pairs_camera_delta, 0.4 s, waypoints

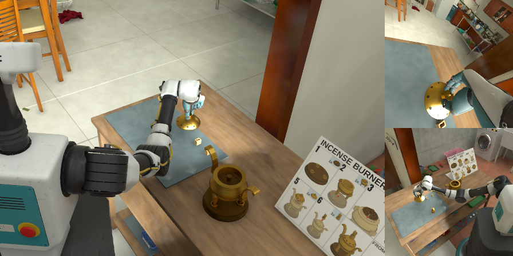R -16 -56 1591, -7 75 65, 20 -63 75, 18, tips 15 29 124, 24 62 125, 6 63 126, -9 40 59, -21 40 53. Base. Camera 1088, 5 -77 -64

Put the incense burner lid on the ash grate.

position x=+17 y=-11 z=-18 rotation rx=-0.2 ry=+0.2 rz=+0.8 grip=-14 thumb thumb_x=+2 thumb_y=+21 thumb_z=-7 index index_x=-2 index_y=-11 index_z=-3 middle middle_x=+0 middle_y=-10 middle_z=-4 ring ring_x=-1 ring_y=+1 ring_z=-2 little little_x=+0 little_y=+1 little_z=-1 | base forward=+0 left=+0 turn_left=+0.0
